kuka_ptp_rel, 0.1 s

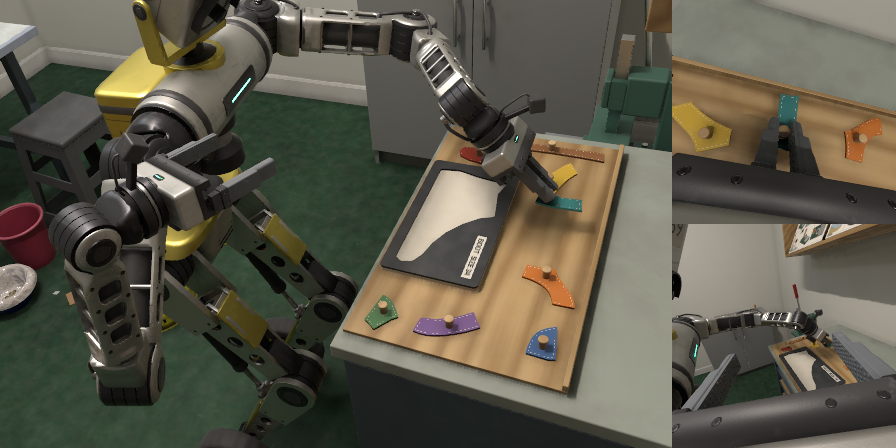R joints 10 45 62 134 -47 87 -13, 246 -267 336, 46 89 -7, 89 -45 10, 110. L joints 79 20 -80 86 -140 73 63, 616 42 79, 69 -6 -72, -9 -100 0, 13. Torso joints 327. Base. Camera 631 -850 809, -31 68 -66, 94 31 -12

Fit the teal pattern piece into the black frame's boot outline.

L: PTP_REL {A1 -0.28, A2 2.18, A3 0.21, A4 1.72, A5 1.82, A6 -2.53, A7 -3.82}
L: GRIP(0.0)
